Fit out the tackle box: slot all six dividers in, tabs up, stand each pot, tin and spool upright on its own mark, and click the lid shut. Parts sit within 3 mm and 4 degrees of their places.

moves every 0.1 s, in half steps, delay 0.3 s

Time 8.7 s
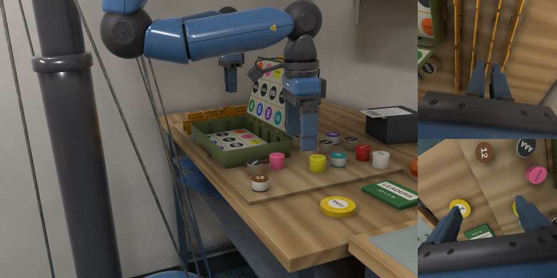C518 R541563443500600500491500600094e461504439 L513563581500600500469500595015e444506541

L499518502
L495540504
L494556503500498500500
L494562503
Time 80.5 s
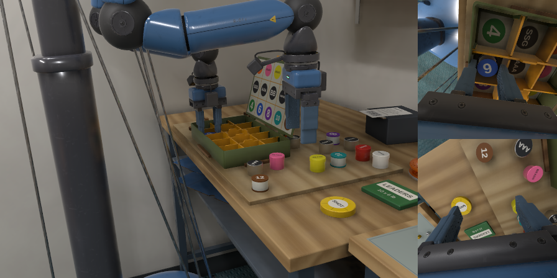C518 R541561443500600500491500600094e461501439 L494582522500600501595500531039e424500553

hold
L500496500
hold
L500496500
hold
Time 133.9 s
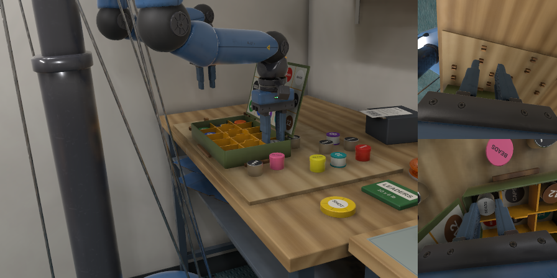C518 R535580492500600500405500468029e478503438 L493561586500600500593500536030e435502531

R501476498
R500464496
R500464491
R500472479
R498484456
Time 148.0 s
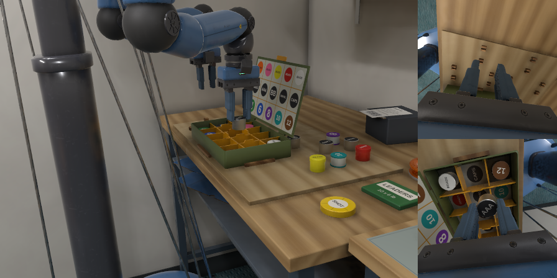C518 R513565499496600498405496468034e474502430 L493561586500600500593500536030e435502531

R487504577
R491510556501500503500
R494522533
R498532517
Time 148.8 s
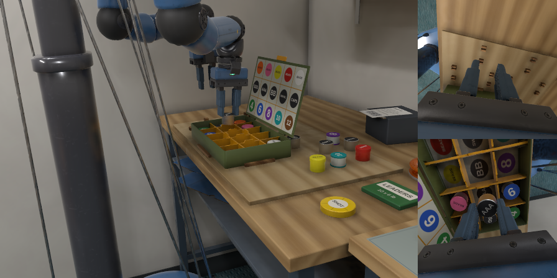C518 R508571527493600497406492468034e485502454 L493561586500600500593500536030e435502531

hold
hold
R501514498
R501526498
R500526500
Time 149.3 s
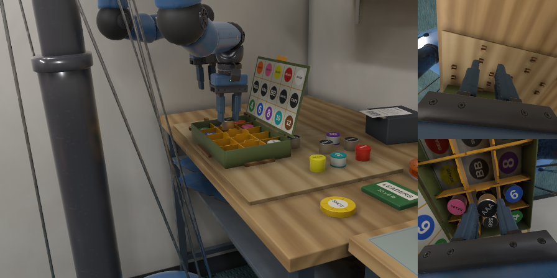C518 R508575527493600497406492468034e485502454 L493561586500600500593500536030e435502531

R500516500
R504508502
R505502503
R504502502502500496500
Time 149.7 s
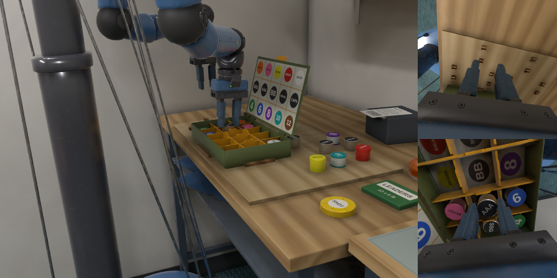C518 R508579527493600497406492468034e486502455 L493561586500600500593500536030e435502531

R500504500504500493508
R500504500503500490500
R498504499503500490500
R498502499
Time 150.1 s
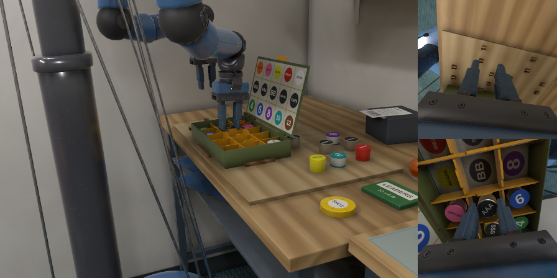C518 R508580527493600498406493468034e486502456 L493561586500600500593500536030e435502531

R498500499501500498500
hold
hold
hold
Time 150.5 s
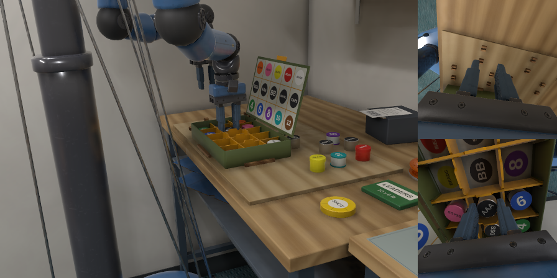C518 R508581527500600500405500467035e484502453 L493561586500600500593500536030e435502531

hold
R500500500500500500510
R500500500500500500506
hold
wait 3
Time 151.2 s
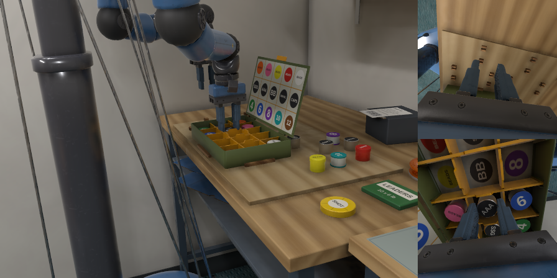C518 R508581527500600500405500467036e484502453 L493561586500600500593500536030e435502531

hold
hold
R500498500500500500492
hold
hold
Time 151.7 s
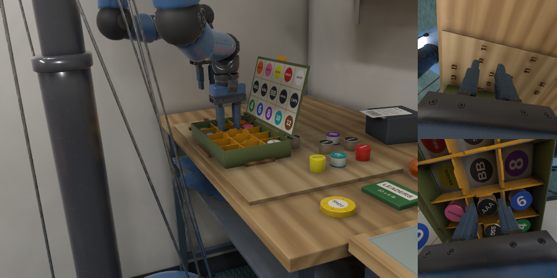C518 R508581527500600500405500467037e484502453 L493561586500600500593500536030e435502531

hold
R498490499
R498474499
R503464495
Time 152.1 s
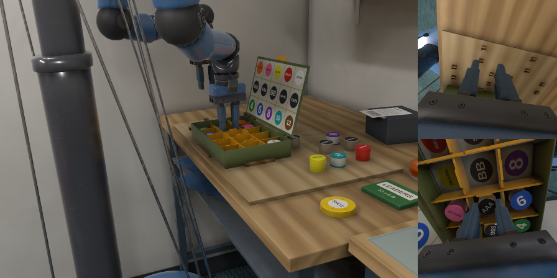C518 R508581527500600500405500467029e484502453 L493561586500600500593500536030e435502531

R507464486
R517472468
R530478443
R540484424500502500500
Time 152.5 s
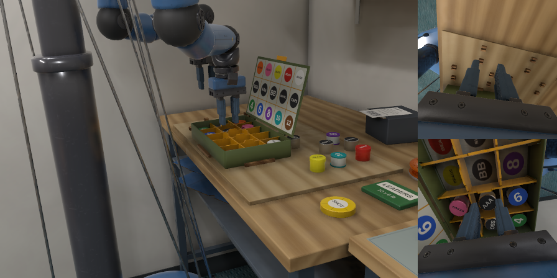C518 R509575526500600500405500468029e484502452 L493561586500600500593500536030e435502531

R547490412
R550494406500502500500
R548494405
R547494407500502500500
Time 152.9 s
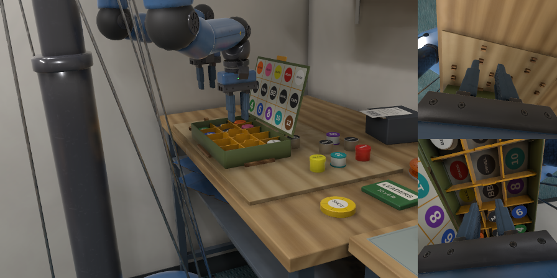C518 R516571513500600501405500468029e481503443 L493561586500600500593500536030e435502531

R550494409
R560494412499502497500
R570494419499502497500
R580498434
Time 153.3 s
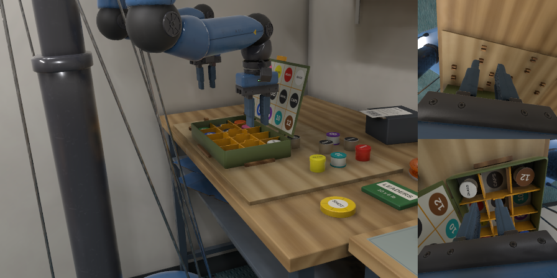C518 R527569492499600502405499470029e474503433 L493561586500600500593500536030e435502531

R592502449
R601506467498500499517
R607508486498498499500
R610508502
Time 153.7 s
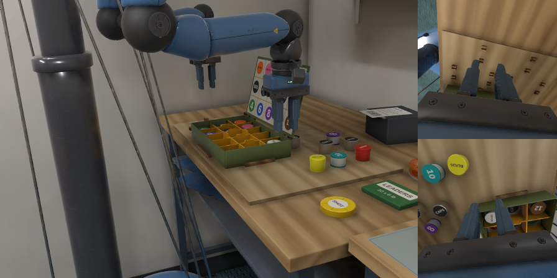C518 R542569476499600502404500470029e472503435 L493561586500600500593500536030e435502531

R609508512498498499500
R603506516496498498500
R596506515
R579510513
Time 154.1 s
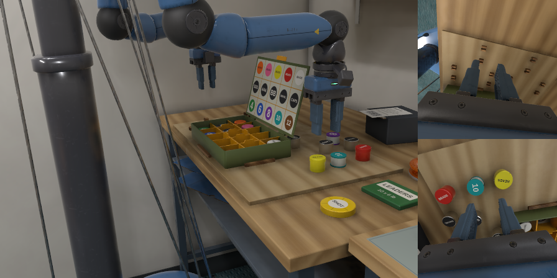C518 R566571474499600502405500469045e489503444 L493561586500600500593500536030e435502531

R555516507
R530520502500498500500
R511524501
R500520500
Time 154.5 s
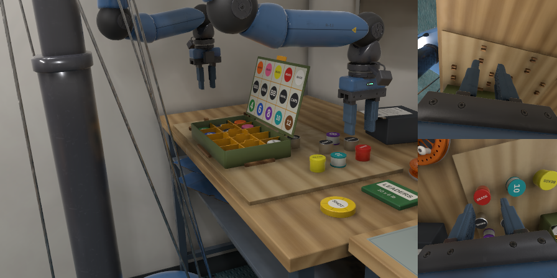C518 R585573477499600500405500469046e510498451 L493561586500600500593500536030e435502531

hold
hold
R500500500
hold
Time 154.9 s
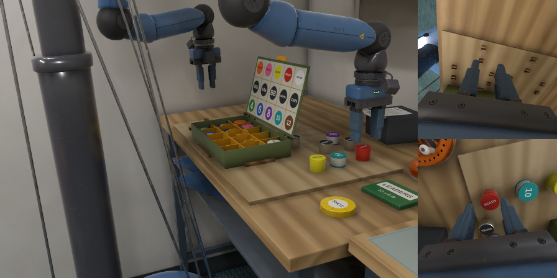C518 R587578477499600500405499468046e516495452 L493561586500600500593500536030e435502531

R498504499
R496514498
R495522497
R495520497
R496514500
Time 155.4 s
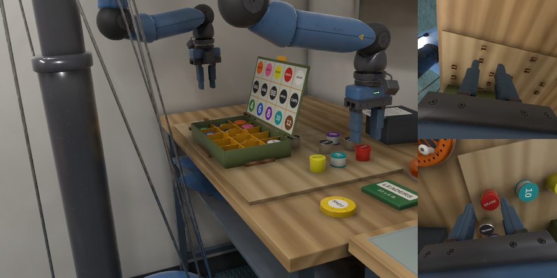C518 R587578477500600500405500468046e515495452 L493561586500600500593500536030e435502531

hold
hold
R500500500499500497460
R500500500501500498460
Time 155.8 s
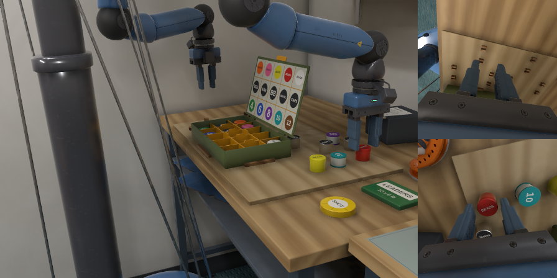C518 R586582477499600500405500468046e516495452 L493561586500600500593500536030e435502531

R500500500500500500460
hold
R500500500500500500461
hold
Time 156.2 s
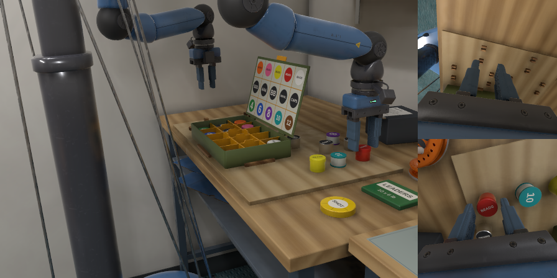C518 R586582477500600500405500468046e515495452 L493561586500600500593500536030e435502531

hold
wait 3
R502482501
R504464502
R493452501
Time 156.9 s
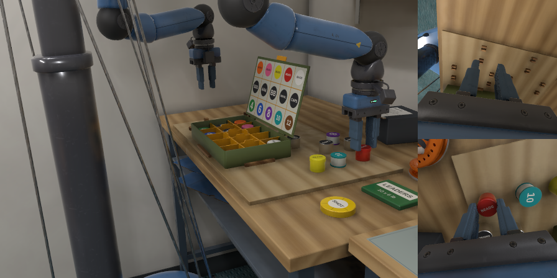C518 R586582477500600500405500468034e515495452 L493561586500600500593500536030e435502531

R472448497
R444448491
R418452488
R400466488502500501500
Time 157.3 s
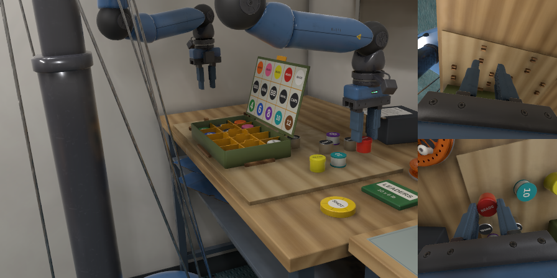C518 R586576477500600500405500468034e513496451 L493561586500600500593500536030e435502531

R392480490503502504500
R389486496503502504500
R393490502504500502500
R405494513
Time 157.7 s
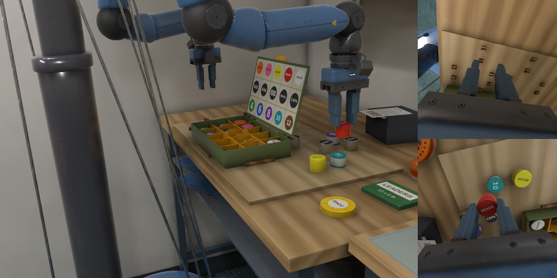C518 R570566475501600501405501468034e495502446 L493561586500600500593500536030e435502531

R420496528
R437500550
R448504572499500502500
R460506588497500501500
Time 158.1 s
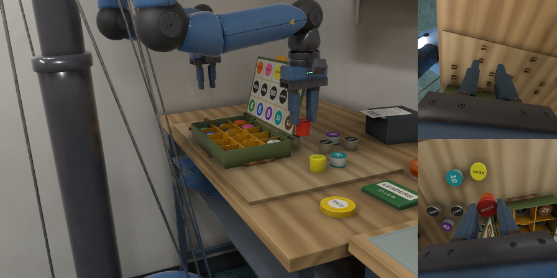C518 R549564475500600503405501468034e476503438 L493561586500600500593500536030e435502531

R470506595
R477510585498498499500
R484516569
R491528543
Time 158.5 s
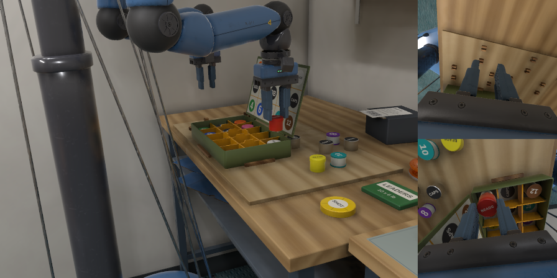C518 R536564487500600501405500468034e475503436 L493561586500600500593500536030e435502531

R496536520
R499538506
R501532503
R500520500
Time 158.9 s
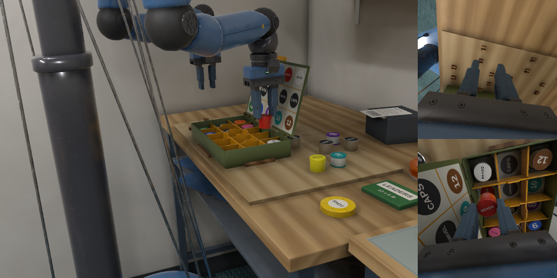C518 R531568504500600500405500468034e481503442 L493561586500600500593500536030e435502531

hold
hold
hold
R500506500
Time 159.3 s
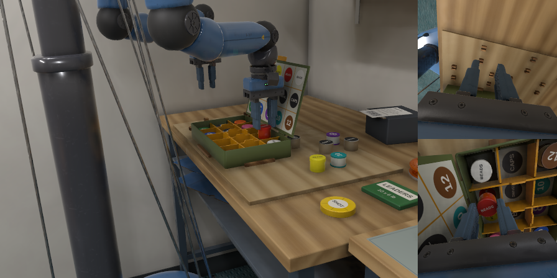C518 R531575505500600500405500468034e482503443 L493561586500600500593500536030e435502531

R500512500
R500514500
R500512500
R500512500
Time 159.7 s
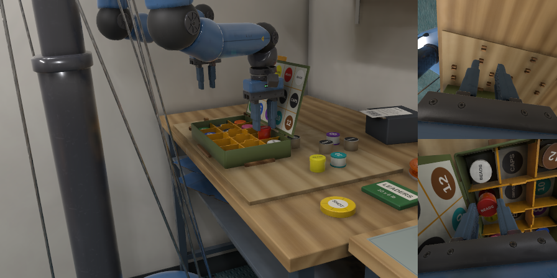C518 R531576505500600500405500468034e482503443 L493561586500600500593500536030e435502531

R500512500500500500509
R500510500
R500508500
hold
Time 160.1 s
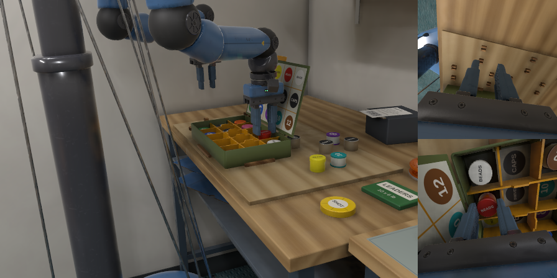C518 R531579505500600500405500468034e483503443 L493561586500600500593500536030e435502531

hold
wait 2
R500502500500500500510
R500502500500500500503
hold
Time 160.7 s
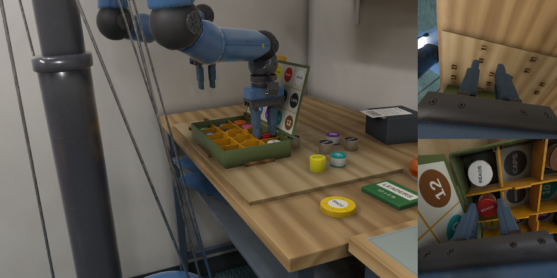C518 R531580505500600500405500468035e483503444 L493561586500600500593500536030e435502531

L502500501
hold
hold
hold
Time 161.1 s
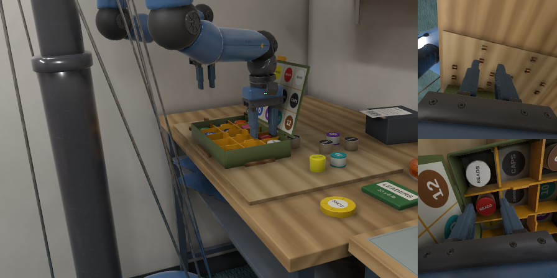C518 R530580505500600500405500467044e483503444 L493561586500600500593500536030e435502531

hold
hold
R504500502501500498491
hold
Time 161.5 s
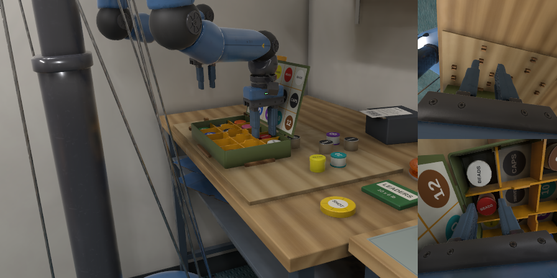C518 R531580505500600500405499468038e483503444 L493561586500600500593500536030e435502531

hold
hold
R498490499
R498474499
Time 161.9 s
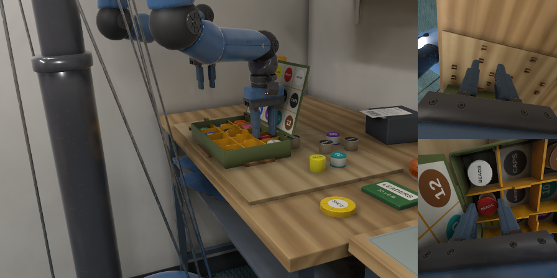C518 R531580505500600500405500468030e483503444 L493561586500600500593500536030e435502531

R500464491
R501464476
R507470449499502502500
R514478422
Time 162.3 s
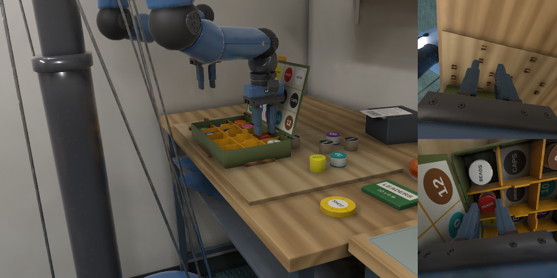C518 R531578505500600500405500468029e483503443 L493561586500600500593500536030e435502531

R521484405500502500500
R532490401
R543494414500502500500
R553496433502502501500
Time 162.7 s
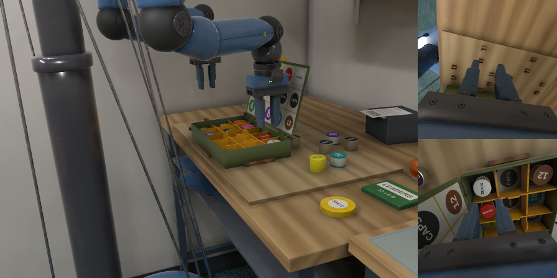C518 R533571495500600500405500468029e478503437 L493561586500600500593500536030e435502531

R569498460
R582502482502500501500
R593506504502500501517
R599508523501498498500
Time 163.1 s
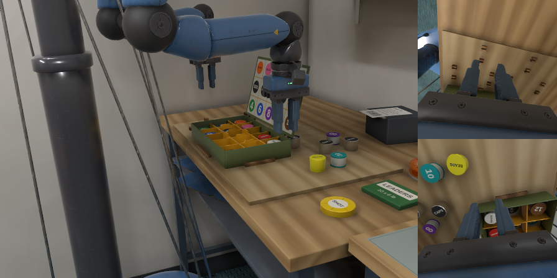C518 R540569478499600502405500470029e473503436 L493561586500600500593500536030e435502531

R599508543
R594510557496498498500
R584508563
R577506564496500498500
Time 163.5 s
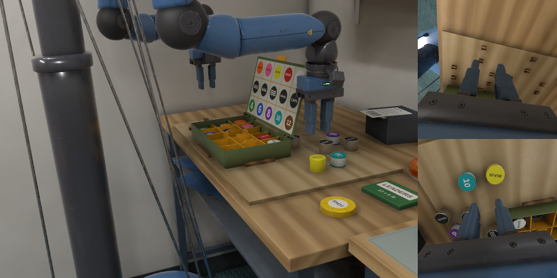C518 R561570476499600504405500469029e489503444 L493561586500600500593500536030e435502531

R564508554496500498500
R546516538
R523522521
R506526510
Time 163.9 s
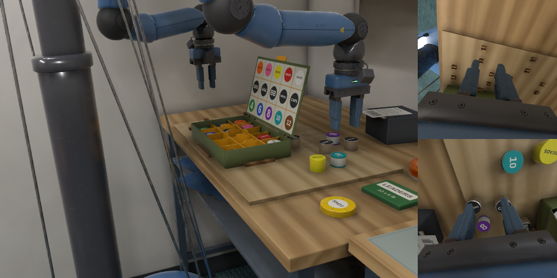C518 R580573490499600501405499468046e511497455 L493561586500600500593500536030e435502531

R499522502
hold
hold
hold
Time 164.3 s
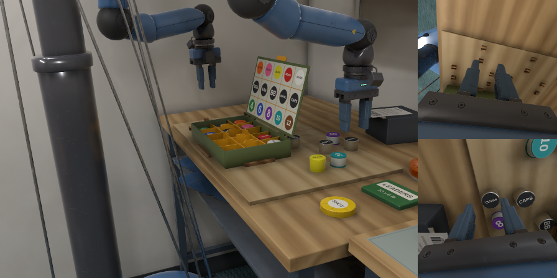C518 R587577496499600500405499468046e520491461 L493561586500600500593500536030e435502531

R498500499498500499500
hold
hold
R498510499
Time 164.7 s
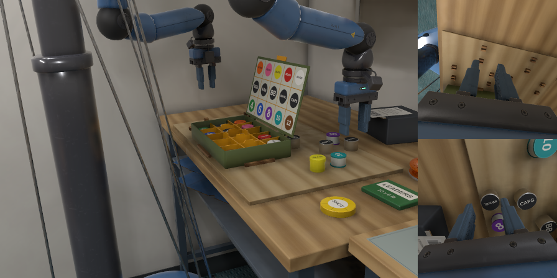C518 R587579495500600500405500468046e521491461 L493561586500600500593500536030e435502531

R494520499
R494520499
R496518498
R496510498
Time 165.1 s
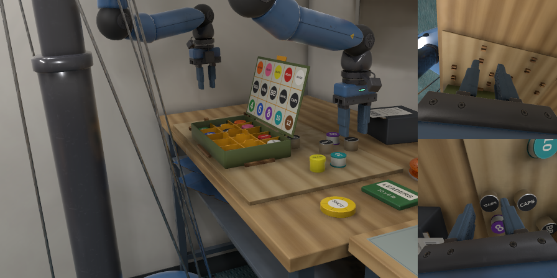C518 R586580495500600500405500468046e521491461 L493561586500600500593500536030e435502531

R498504499
hold
R500498500500500500460
R500498500500500500460
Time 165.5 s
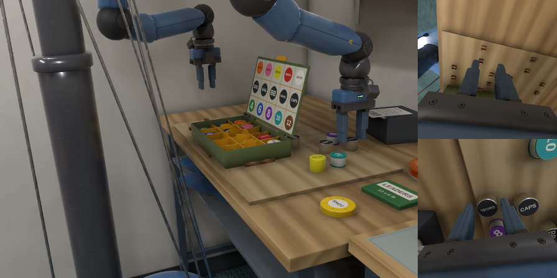C518 R585584495500600500405500468046e521491462 L493561586500600500593500536030e435502531

R500500500500500500460
hold
hold
R498500499500500500460
R498500499500500500490
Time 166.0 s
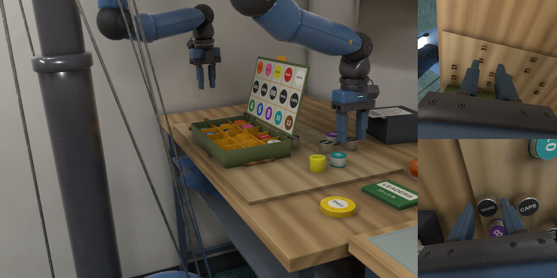C518 R585584495500600500405500468046e521490462 L493561586500600500593500536030e435502531

R498498499500500500490
R500498500500500500490
hold
hold
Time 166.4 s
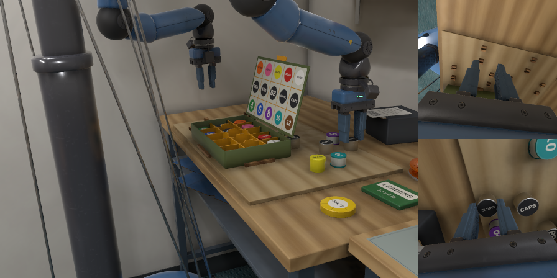C518 R585584495500600500405500468034e521491462 L493561586500600500593500536030e435502531

R500500500
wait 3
R504484500
R504466500
R497454494
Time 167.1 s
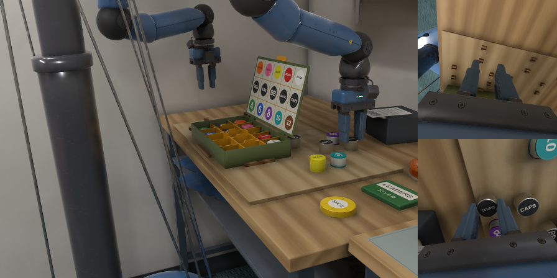C518 R585584495500600500405500468034e521491462 L493561586500600500593500536030e435502531

R483450484502500501500
R463448467503500504500
R444448452
R428460444503502504500
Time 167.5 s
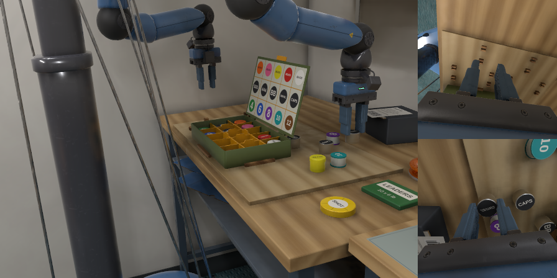C518 R586577495500600500405500468034e518492460 L493561586500600500593500536030e435502531

R419476439503502506500
R413488443503502506500
R410496452504502505500
R405498470503502504500
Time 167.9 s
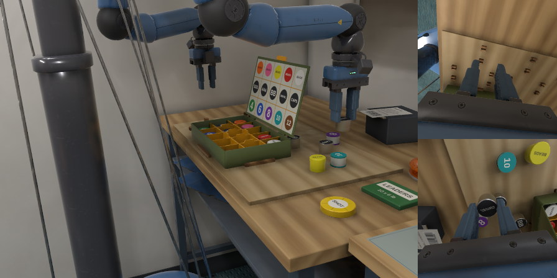C518 R575567485499600502405499469034e503500451 L493561586500600500593500536030e435502531

R404496490502502505500
R408498512500500504500
R413500531498498504500
R420502548496498503500
